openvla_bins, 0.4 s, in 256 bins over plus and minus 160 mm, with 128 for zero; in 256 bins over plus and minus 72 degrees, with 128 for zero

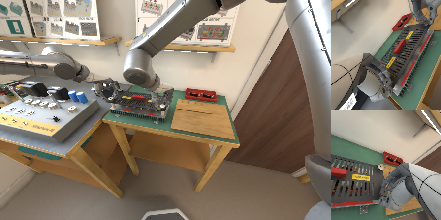R -16 -21 519, 0 76 65, 69 -47 55, 25, tips 15 31 134, 26 73 136, 7 73 135, -11 47 60. L -285 -63 567, -1 76 65, -65 49 -58, 25, tips 15 -31 134, 26 -72 135, 7 -72 135, -11 -46 60. Base. Head -5 41. Camera 421, 0 -76 -65

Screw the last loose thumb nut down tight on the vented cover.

129 128 128 128 73 81 69 128 128 128 128 128 128 128 127 128 128 127 132 129 128 128 128 82 89 68 128 129 128 128 128 128 128 128 128 128 129 133 128 128 128 128 128
